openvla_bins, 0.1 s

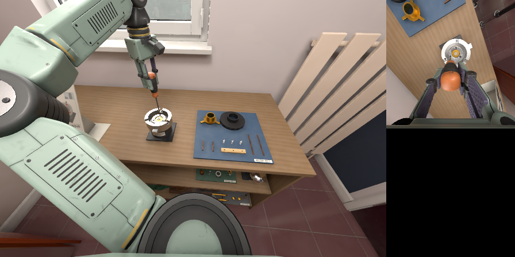R -162 -183 502, -1 67 74, -53 63 -57, 31. Base. Camera 521, 0 -67 -74

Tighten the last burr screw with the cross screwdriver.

128 129 128 128 97 94 46 128 128 128
